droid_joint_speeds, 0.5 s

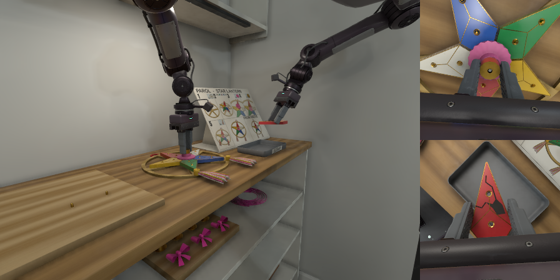R joints 31 71 -59 98 -45 2 43, 451 -284 989, 24 44 -87, 88 -48 0, 47. L joints 63 11 -92 49 -66 -15 -28, 533 86 910, 0 0 -100, -44 90 0, 27. Torso joints 945. Base. Camera -99 456 1085, 79 -59 -19, -60 -80 -1

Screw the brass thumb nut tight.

[0.00, 0.00, 0.00, 0.00, 0.00, 0.00, 0.00, 0.66, 0.22, -0.05, -0.53, 0.09, 0.19, 0.39, -1.77, 1.00, 0.000, 0.000, 0.000, 0.000]
